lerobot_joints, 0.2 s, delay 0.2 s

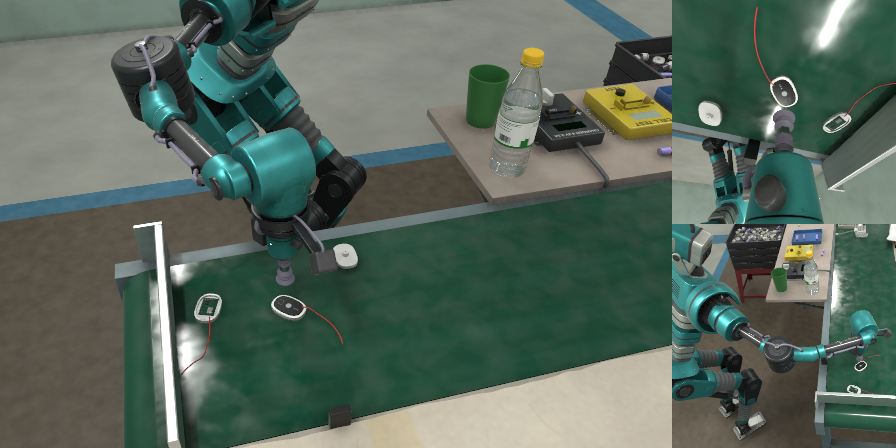R joints 79 81 -39 59 -99 93 -13, 402 -573 53, -1 1 -100, -21 -98 0, 40. Torso joints 308. Camera 735 -1025 632, -37 66 -65, 86 50 1
{"j1.pos": 78.6, "j2.pos": 80.9, "j3.pos": -39.2, "j4.pos": 59.4, "j5.pos": -98.9, "j6.pos": 93.2, "j7.pos": -12.7, "grip.pos": 100, "t1.pos": 307.6}

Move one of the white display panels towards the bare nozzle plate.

{"j1.pos": 77.5, "j2.pos": 80.4, "j3.pos": -39.6, "j4.pos": 59.3, "j5.pos": -99.0, "j6.pos": 91.4, "j7.pos": -12.5, "grip.pos": 0, "t1.pos": 307.6}
